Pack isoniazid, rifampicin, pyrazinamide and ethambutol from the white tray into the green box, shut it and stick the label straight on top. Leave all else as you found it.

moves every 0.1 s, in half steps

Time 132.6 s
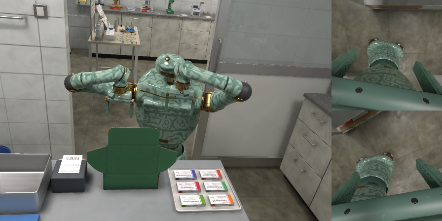C527 R459675566500600500401500510110e396647591 L531660557500600500400500509110e601623556

R501498502 L501498502
B501499500
B502497502
B504495503
B506492504
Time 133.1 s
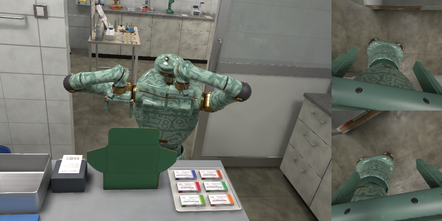C527 R458675564500600500400500509110e396647590 L530660556500600500400500509110e601623555

R500500500 L500500500 B509490506
B511487508
R500500500 B513485509
B515482511
B516480512
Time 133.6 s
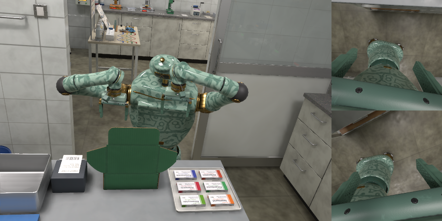C527 R452675556500600500400500506110e390647580 L525660550500600500400500506110e596623552

B517479513
B519478513
B521476514
B522474515
B522473515
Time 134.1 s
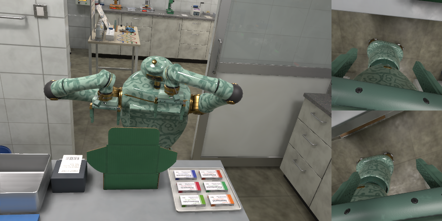C527 R444675543500600500400500501110e381647564 L517660540500600500400500500110e588623547

B522473516
B523473516
B523473516
B523473516
B522474516
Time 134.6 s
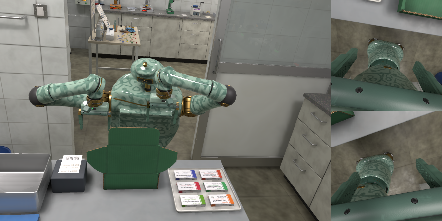C527 R436675527500600500400500495110e371647545 L509660529500600500400500494110e579623540

B522474515
B521475515
B520477514
B518478513
B517479512
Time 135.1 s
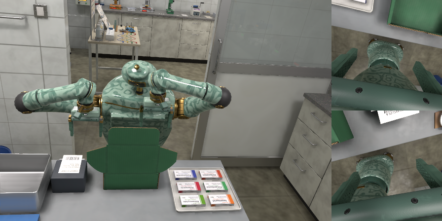C527 R430675515500600500400500490110e364647527 L503660520500600500401500490110e572623533

B515481511
B514484510
B512486508
B510488507
B508491505
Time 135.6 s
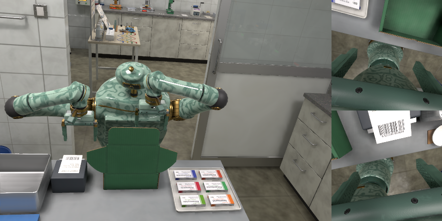C527 R426675505500600500401500486110e360647516 L498660513500600500401500486110e567623528

B505493504
B503496502
hold
hold
hold
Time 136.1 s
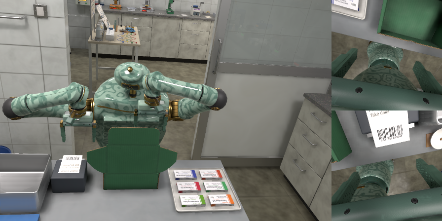C527 R425675503500600500401500486110e359647513 L498660512500600500401500486110e566623527

hold
hold
E511505
E532515
E552525
E555527
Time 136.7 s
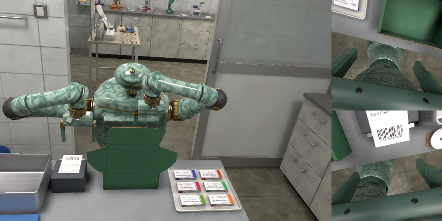C527 R425675503500600500401500486110e359647513 L498660512500600500401500486110e566623527

E539520
hold
hold
hold
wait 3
R500498502 L500498502
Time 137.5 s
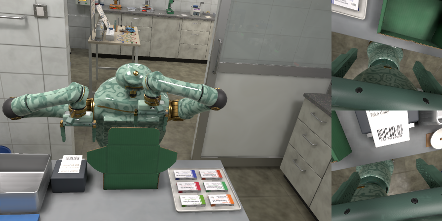C527 R425675503500600500401500486110e359647513 L498660512500600500401500486110e566623527

R500492502 L500492502
R499482504e499480510 L499482504e499480510
R499472504e498464516 L499472506498500500500e498468516
R499462506498500500500e499456520 L499462506e497458520
R499454504e500452518 L499456504e495454522
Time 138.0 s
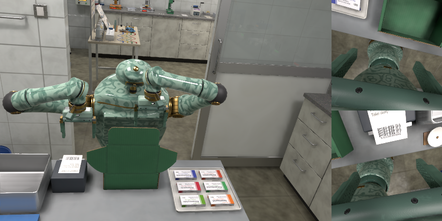C527 R425669504500600500401500486110e359641516 L498654512500600499401500486110e566617530

R502446500e502446518 L500448502e493448523
R502446502e504444519 L500446502e493448523
R500452502e502448518 L500452502e495452522
R500458502e500454518 L500458502e496456518
R500458500e500454516 L500458502e496456518
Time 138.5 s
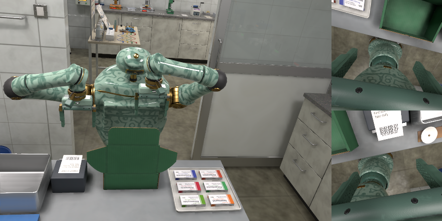C527 R425657504500600500401500486110e359627521 L498643513500600499401500486110e564604536

R500456502e502452516 L500456502e496454518
R500454502e502450516 L500454502e495452520
R500454502e502450516 L500454500e493452519
R502458500e502454514 L500458500e496456516
R502458500e502452514 L500458500e496456516
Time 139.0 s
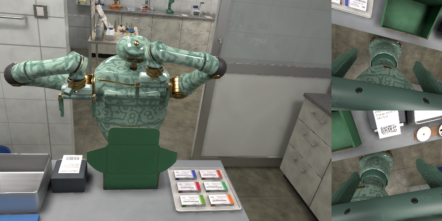C527 R425646504500600500401500486110e360613525 L498631513500600499401500486110e562591541

R500458500e502452514 L500458500e496456516
R500456502e502454514 L500456502e494456515
R500460500e502456512 L500460500e494458513
R500460500e502456512 L500460500e496458514
R500458500e502454512 L500458500e494458513
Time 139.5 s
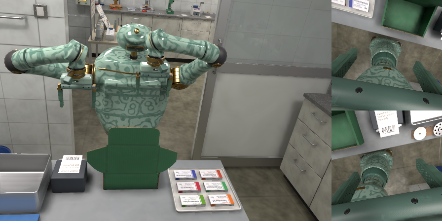C527 R425634504500600500401500486110e360601528 L498619512500600499401500486110e561580545

R500458502e502454512 L500458502e494458513
R500460502e503456510 L500462502e494460511
R502462500e503456510 L500462500e494460511
R502462498e503456510 L500460498e494460511
R500460500e503456510 L500460500e495460509
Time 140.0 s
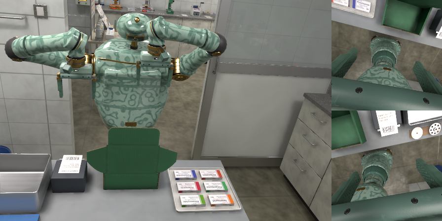C527 R425624504500600500401500486110e361589531 L498609512500600499401500486110e559569548

R500460500e503456510 L500462500e497458510
R500466500e501456508 L500466500e497460508
R500474500e501462508 L500472498502500500500e499466506
R500484500502500500500e501476506 L500484498e499478504
Re502492500
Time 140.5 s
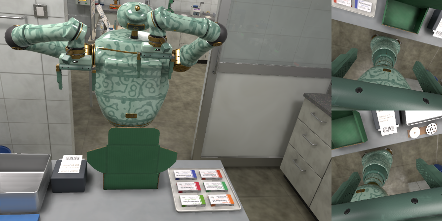C527 R425616504500600500401500486110e362579533 L498601512500600500401500486110e558559549

R500498498
hold
hold
hold
hold
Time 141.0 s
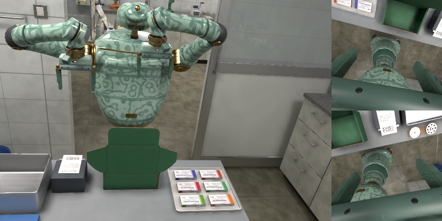C527 R425616503500600501401500486110e362579533 L498601512500600500401500486110e558559550

L500498502500500502500
L495500503501498504500
L489502505503496508500e506504499
L481502507504496515500e506504499
L475500509505492521500e512508500
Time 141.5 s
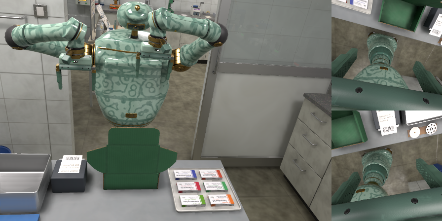C527 R425616503500600501401500486110e362579533 L495601512494600502402494483110e559560549

L466500512509490525500e514514498
L460496515512486532500e517516496
L453490518517482537500e521518497
L447482521521478541500e521520495
L442474522526476546500e523524495
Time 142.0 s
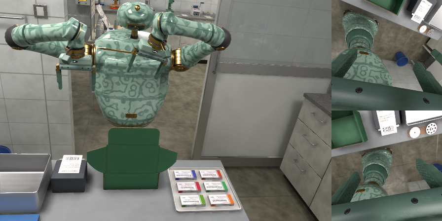C527 R425616503500600501401500486110e362579533 L485600516468594510409472470110e563564548

L438462522531470551500e527528496
L439446518541466554500e529530498
L444430515549462557500e531532498
L451414507559458558500e532534500
L460400497569454560500e532536500
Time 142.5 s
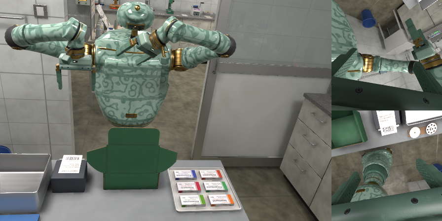C527 R425616503500600501401500486110e362579533 L468584520421557521449456427110e570571548

L474390482578454561500e534538503
L495384465586454562500e536544503
L516386444596456564500e536544505
L537394424605458563500
L555410409613460562500
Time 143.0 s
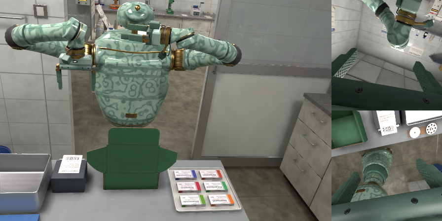C527 R425616503500600501401500486110e362579533 L467558510400499505494508401110e579581549

L575434395618464565500
L590464387620468565500
L601496383623472563500
L604530389623474563500
L605564397623474563500
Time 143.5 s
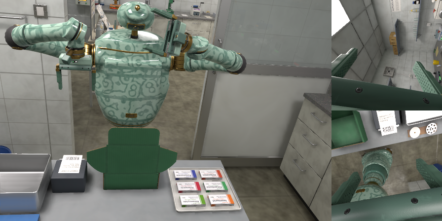C527 R425616503500600501401500486110e362579533 L492550479421469447483594471110e587591553

L607598410623472561500e528542520
L612632420619468557500e525538522
L618666431616462550500e527538526
L630688449609454543500e525532528
L637704470604448534500e524530530
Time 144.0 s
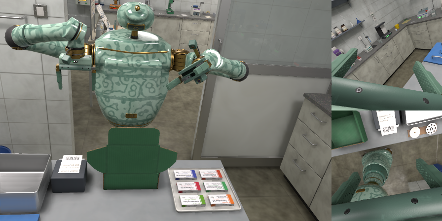C527 R425616503500600501401500486110e362579533 L523588460453516413434559547110e594601560

L638702497595444527500e522524531
L632694522588444522500e520522531
L625676545580444517500e517520526
L612660564575448512500e513518522
L599636574567452509500e513516524
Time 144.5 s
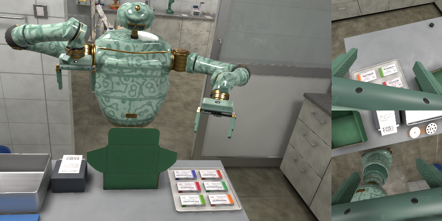C527 R425616503500600501401500486110e362579533 L556636468485572432405508530110e599607568

L586616578560454506500e511512522
L574596579552460505500e509512519
L563578573544466502500e508510517
L554562566536470499500e506508515
L541548558531476498500
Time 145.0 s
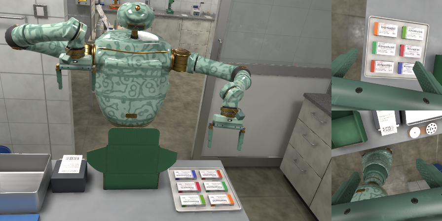C527 R425616503500600501401500486110e362579533 L575660488499594467400498497110e602610574

L530534546524482499500
L522524533516488500500
L514512518508492499500
L505504509504496499500
hold
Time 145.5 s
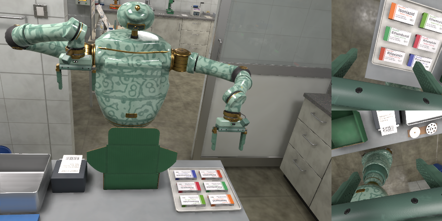C527 R425616503500600501401500486110e362579533 L580666495503598479401500486110e603611575

hold
hold
R476498499500510500500 L495512477500500500495
R450498495500522500500 L491526450
R433500491500530498500 L485538429
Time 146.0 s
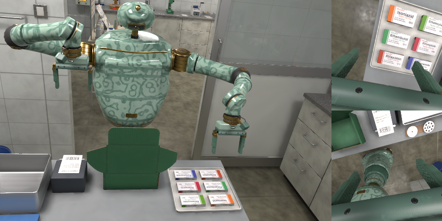C527 R420615503500600501400500494110e359580536 L579669490503598480401500486105e600612570

R427500490500534500500 L483544419
R427500490500534500500 L483552417
R428498492500532500500 L484558421
R436498493500530502500 L486566427
R448500495500524502500 L487570434
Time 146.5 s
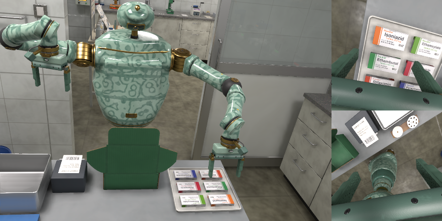C527 R401615500501600500403501523110e349584545 L575683470503598481401500486105e586620551

R470500498500514502500 L491564448
L493552465
L496528481
hold
hold
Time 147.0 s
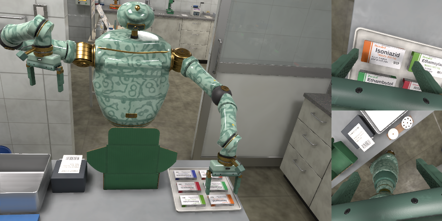C527 R398616499500600500404500529110e348584546 L573694461503598480401500486105e576626544

hold
L508520503500502500500
L511540506500504500500
L508548503
L502540500498502500500
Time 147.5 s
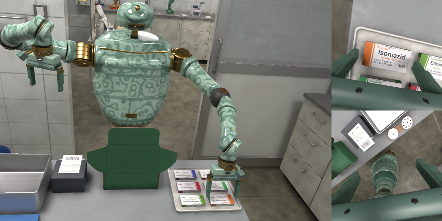C527 R398616500500600500404500529110e348584546 L575701462502598480401500488105e574629544

L500524502
L500508502
hold
hold
L500498500500500500484
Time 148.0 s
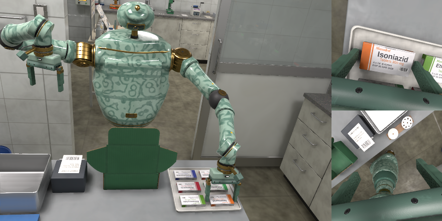C527 R398616500500600500404500529110e348584546 L574704462502598479401500488105e573631544

hold
hold
hold
L500496502
L500478502
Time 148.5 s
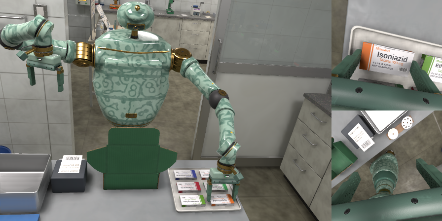C527 R398616500500600500404500529110e348584546 L574704462502598479401500488093e573631544

L500456500
L500448500
L500454502
L500474502
hold
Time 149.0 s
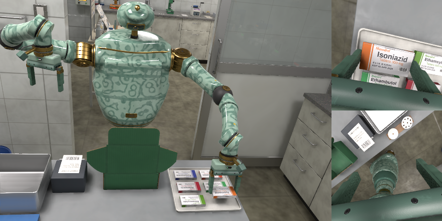C527 R398616500500600500404500529110e348584546 L575694462502598479401500488093e577626545

hold
hold
L481488522
L462478543e544482532
R500498502 L447472561
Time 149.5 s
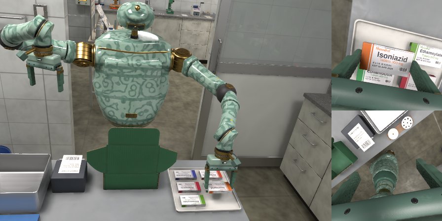C527 R398616500500600500404500529110e348584546 L569691468503598479401501488093e582625548

L436468572502498502500
L433468576
L431468575
L429468575
L426468573504500501500
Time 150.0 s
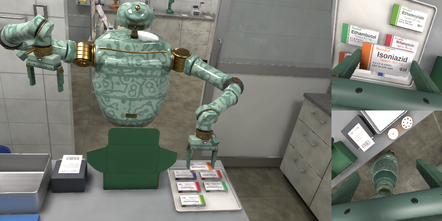C527 R398616499500600500404500529110e348584546 L551682487503598478401500487093e591620557

L418474557
L406480536
L397488512
L396492496
L394496490
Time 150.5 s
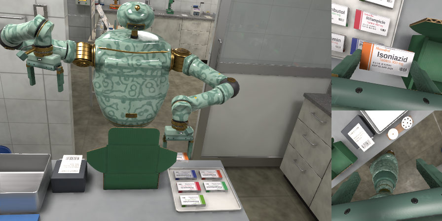C527 R398616499500600500404500529110e348584546 L526679492503598479401501487093e584617548

L395496486500500502500
L397496484500500502500
L397498484
L397498486
L397500486
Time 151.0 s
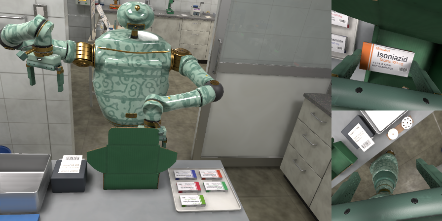C527 R398616499500600500404500529110e348584546 L501678488503598480401500487093e563617534

L403514485
L415534486
L445564492
L474588496
L494592499
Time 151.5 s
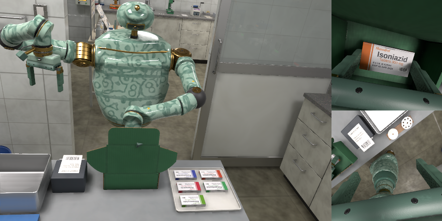C527 R398616499500600500404500529110e348584546 L483693485503598480401500487093e544625530

L502580500
L504556501
L502538500500500500500
L502518500
L502506500
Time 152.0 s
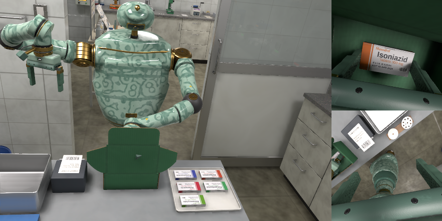C527 R398615500500600500404500529110e348584546 L483704485503598479401500487093e542633531

hold
hold
L500500500500500500500
hold
hold
hold
L502500500500500500512
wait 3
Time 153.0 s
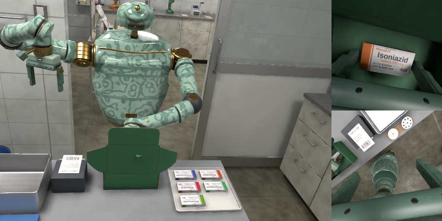C527 R398616499500600500404500529110e348584546 L483704485503598479401500487105e542633531

L500488502
L502462502
L502434500
L502412500
L512404504
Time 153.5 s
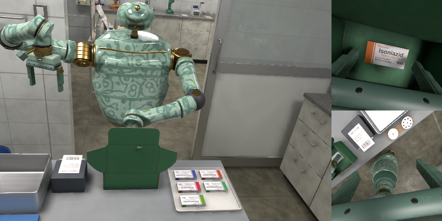C527 R398616499500600500404500529110e348584546 L483692485503598479401500487105e545626530

L539414509
L569438513
L591468516
L603490518
L606500519
